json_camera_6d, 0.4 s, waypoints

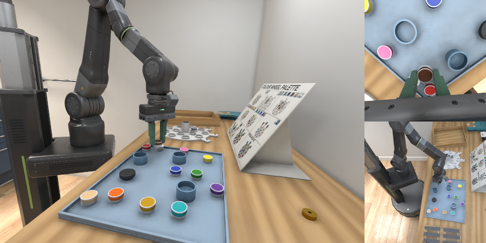R -83 62 558, -4 97 22, -75 11 -65, 29. Camera 249, 5 -97 -22
{"arm": {"position": [-0.083, 0.062, 0.558], "rotation": [0.656, 0.196, -0.729, -0.754, 0.115, -0.647], "gripper": 0.029}}

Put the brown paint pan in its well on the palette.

{"arm": {"position": [-0.056, 0.013, 0.697], "rotation": [0.668, 0.195, -0.719, -0.743, 0.122, -0.658], "gripper": 0.000}}
